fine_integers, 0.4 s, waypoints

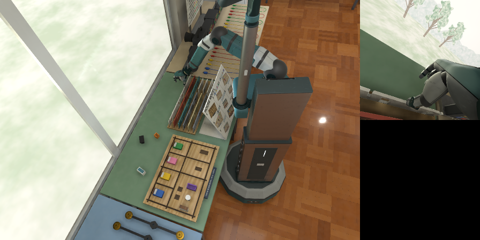R 365 564 891, -1 6 -100, 54 84 4, 42, tips 15 8 125, 15 86 126, 7 44 74. Base. Camera -867 316 2203, 56 14 -82, 7 -99 -12
36495,56428,89110,-8804,-29862,-802,4211,1487,762,12458,1492,8594,12565,654,4352,7415,0,0,0

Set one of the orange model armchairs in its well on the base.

50769,57361,83759,-8154,-31599,486,4192,1461,741,12458,1495,8614,12563,656,4371,7363,4,0,7
